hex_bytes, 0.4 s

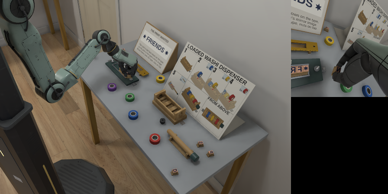R -79 901 1128, 1 100 -1, 100 -1 -7, 6, tips 20 38 148, 21 72 150, 8 54 76, -13 51 67. Base. Camera 996, 1 69 73, 100 -1 0

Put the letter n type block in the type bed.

CF65978457EC80E2E3FFF800800800800800800800800800800800800800800800
